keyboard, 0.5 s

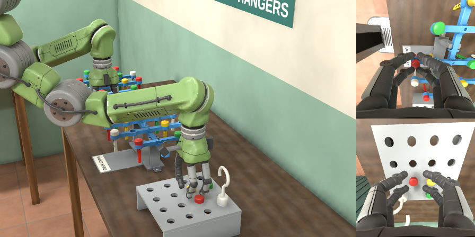R 33 645 995, -1 100 1, -38 -1 92, 31, tips 18 -24 147, 18 23 147, -18 23 146, -18 -23 147. L -240 598 1388, 0 100 0, 92 0 39, 3, tips 18 9 147, 18 -9 147, -18 -9 147, -18 9 147. Base. Camera 1584, 0 41 91, 100 0 0

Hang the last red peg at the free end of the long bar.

R> d2 f6 s5 L> x1
